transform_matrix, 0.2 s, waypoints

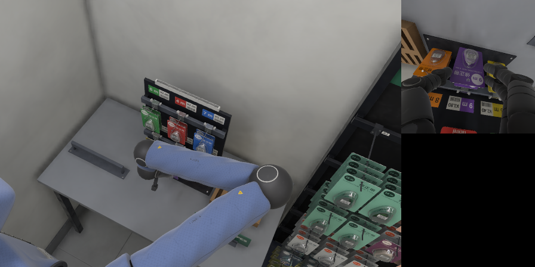R 705 -125 157, 55 0 -83, -14 99 -9, 70, tips 0 -47 175, 15 44 178, -15 48 178. Base. Camera 31 -492 1533, 53 20 -82, 45 -89 8
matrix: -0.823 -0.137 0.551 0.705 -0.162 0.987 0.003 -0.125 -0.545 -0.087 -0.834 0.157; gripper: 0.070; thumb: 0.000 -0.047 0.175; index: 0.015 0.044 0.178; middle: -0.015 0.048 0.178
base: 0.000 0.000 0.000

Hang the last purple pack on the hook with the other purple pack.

matrix: -0.823 -0.138 0.552 0.709 -0.164 0.986 0.003 -0.125 -0.545 -0.088 -0.834 0.155; gripper: 0.055; thumb: 0.000 -0.043 0.175; index: 0.015 0.043 0.178; middle: -0.015 0.042 0.178
base: 0.000 0.000 0.001
